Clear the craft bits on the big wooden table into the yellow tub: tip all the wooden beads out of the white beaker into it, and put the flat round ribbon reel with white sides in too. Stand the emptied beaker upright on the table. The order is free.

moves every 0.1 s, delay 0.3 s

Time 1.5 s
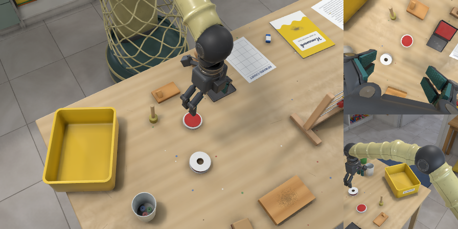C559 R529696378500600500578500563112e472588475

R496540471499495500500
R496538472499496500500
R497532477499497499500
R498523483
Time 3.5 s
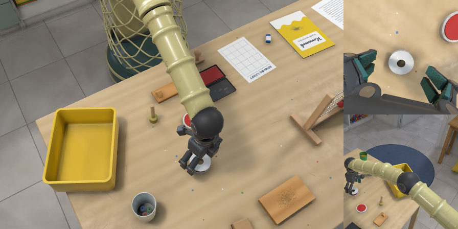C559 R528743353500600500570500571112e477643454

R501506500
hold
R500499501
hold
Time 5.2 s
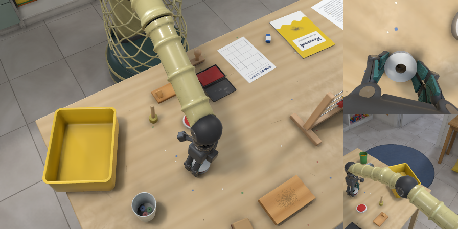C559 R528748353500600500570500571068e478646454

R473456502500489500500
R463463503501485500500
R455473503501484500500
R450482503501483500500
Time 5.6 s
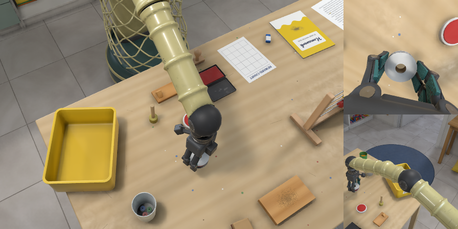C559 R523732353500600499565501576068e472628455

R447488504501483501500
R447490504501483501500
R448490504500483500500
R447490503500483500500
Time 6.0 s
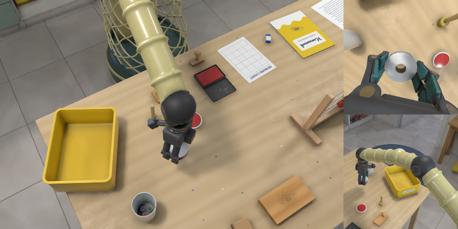C559 R506722354501600500546500589068e460616455

R447490504500483500500
R447491504501483500500
R448491504501484500500
R448492503500484500500
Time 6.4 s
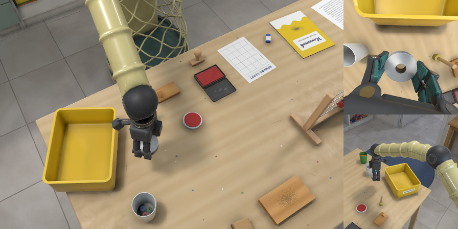C559 R479717355500600499518500598068e436604456

R447495503500483501500
R448499504500484501500
R454508503500487500500
R462516503500490500500
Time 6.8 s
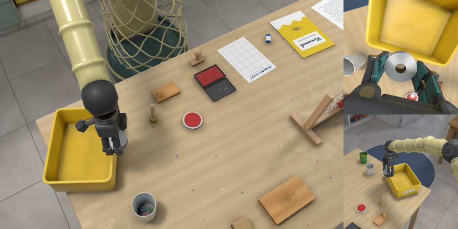C559 R455714357501600500492500600068e417600458

R476518502500494501500
R489515501
R497508501
R500501501500500500500
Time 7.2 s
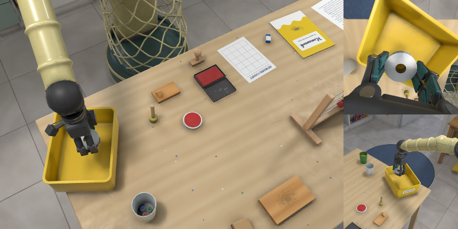C559 R436718358500600500474500597068e405602459

hold
hold
hold
hold
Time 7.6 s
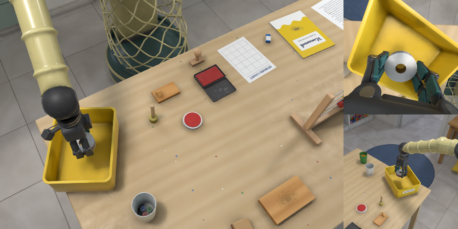C559 R435721358500600500473500596068e404603458

hold
R502498501
hold
hold
hold
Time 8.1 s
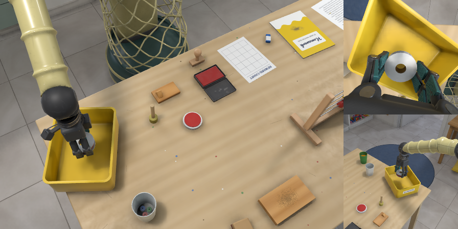C559 R435721358500600500473500596068e404603458

R501508500
R501517500
R500529500
R500536501
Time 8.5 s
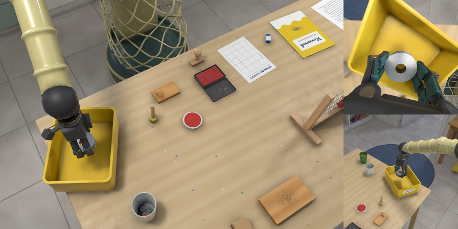C559 R435722358500600500473500596068e405604458

R500537501
R500532500
R500525501
R501517501
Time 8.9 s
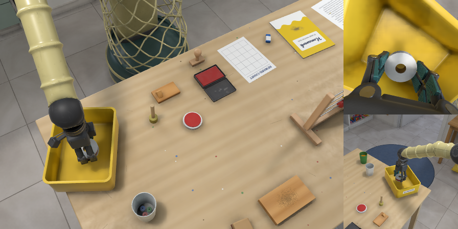C559 R435737358500600500473499596068e407612454

R501511501
R501508500
R500503500
R500500501
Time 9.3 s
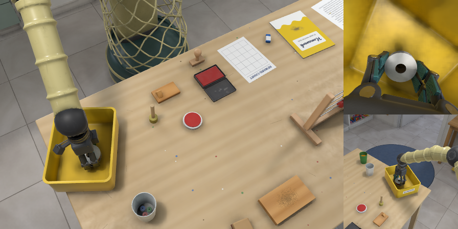C559 R435746358500600500473500596068e408617451

R500500501
hold
hold
hold
R500500501500500500534
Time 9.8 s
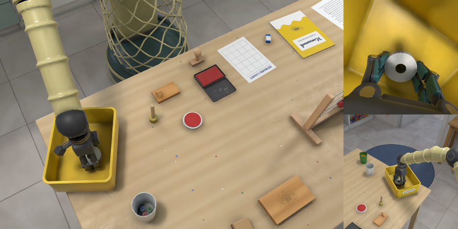C559 R435747358500600500473500596068e408617451

hold
hold
R501499500
hold
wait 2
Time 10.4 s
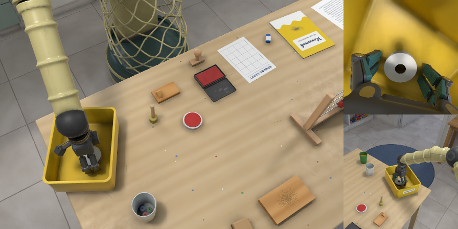C559 R435748358500600500473500596102e408618451

hold
hold
hold
R499499501
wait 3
R500489500
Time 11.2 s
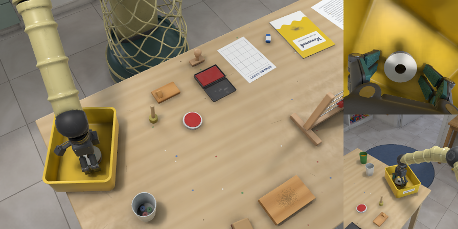C559 R435748358500600500473500596102e408617451

R500476500e493488505
R501462501
R501454501500498502500
R501452500498494507500
R503456498496491511500
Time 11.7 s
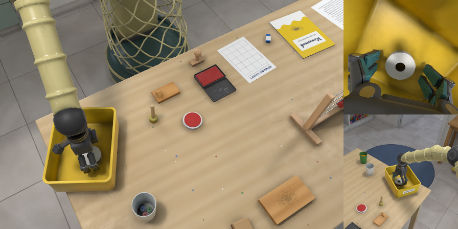C559 R435741358500600500473500596102e405612454

R508461495495490514500
R514468491495489514500
R521478486495489514500
R526487483494489514500
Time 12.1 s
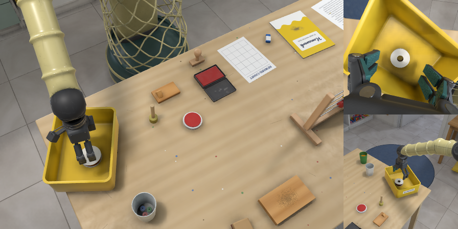C559 R436721357489599495464501593102e413599459

R530496481492489513500
R531501481492488513500
R530504481491488513500
R530506480490489512500
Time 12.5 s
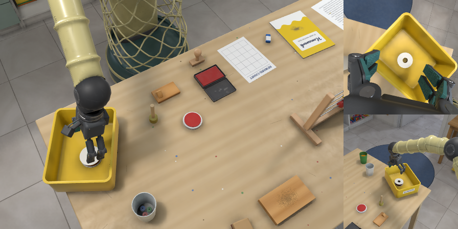C559 R445713351472594483449500586102e432597459

R531506481490489511500
R531506481490489511500
R531505481489489511500
R530505480488489510500
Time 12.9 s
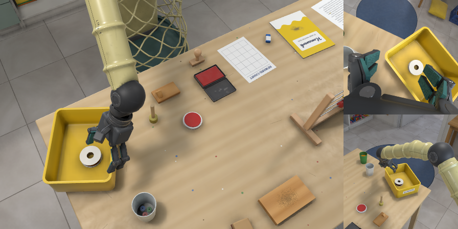C559 R457714343461586468436500577102e448600459

R530505480488488510500
R530506481488488509500
R531506481488489508500e539526507
R530505482489490507500
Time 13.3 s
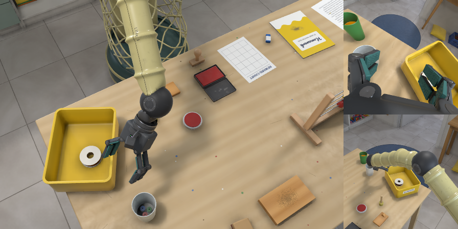C559 R472717333455571446423500564102e473610462

R526505485492493505500
R520504488495496503500
R512502492
R507501496
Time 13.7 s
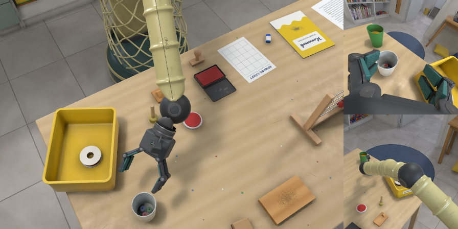C559 R485720325457556429414500551102e486621464

R503501499499499500500
hold
hold
hold
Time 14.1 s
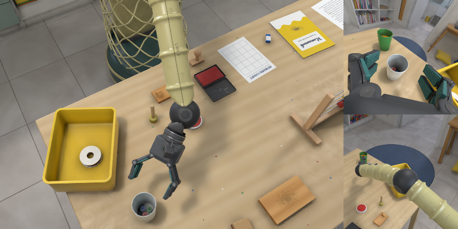C559 R490721322458553427413500550102e488625464

hold
R501499500
R500499500
hold
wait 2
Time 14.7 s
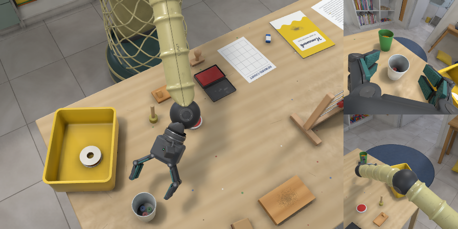C559 R490721322458553426413500549102e488625464

R499508496
R496518491
R492529485
R490534481
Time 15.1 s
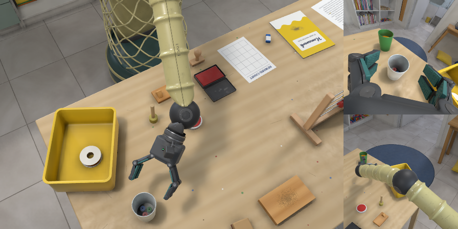C559 R490722322458553426413500549102e488627463

R490531482
R492524485
R494516490
R496511494
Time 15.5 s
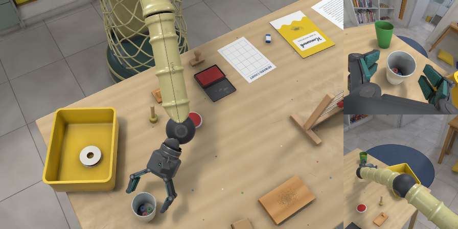C559 R486735314458553427413500549102e483643457

R498505497
hold
hold
hold
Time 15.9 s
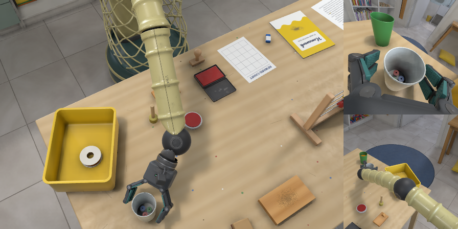C559 R484741311458553426413500549102e481650455

hold
hold
R501499500
hold
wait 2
